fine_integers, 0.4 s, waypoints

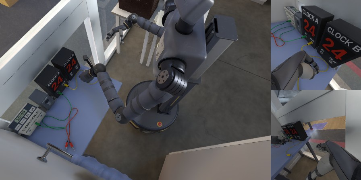R 417 -270 91, 5 81 -58, 100 -7 0, 96, tips 15 -12 123, 21 106 124, 4 106 125, -13 107 122, -28 104 102. L 575 34 70, 31 -60 -73, -64 -70 31, 0, tips 14 -43 123, 17 -52 125, 6 -43 69, -10 -40 61, -21 -39 55. Base. Camera 232 559 1052, -2 -42 -91, -99 -14 9
41668,-26967,9074,-17119,-16003,-8832,9600,1498,-1203,12307,2110,10565,12424,397,10633,12532,-1252,10668,12163,-2813,10436,10223,57499,3393,6975,24009,-7804,7068,0,1381,-4320,12348,1664,-5157,12533,637,-4336,6944,-1000,-4010,6120,-2077,-3924,5519,0,0,0

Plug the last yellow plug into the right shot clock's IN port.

41654,-26946,9115,-17122,-16007,-8832,9600,1492,-1200,12307,2113,10562,12425,393,10631,12533,-1256,10666,12164,-2816,10434,10224,55170,2891,7520,23470,-9726,6868,1783,1481,-2366,12314,1569,-7050,12605,639,-4335,7424,-991,-4043,6608,-2067,-3915,5914,0,0,-6
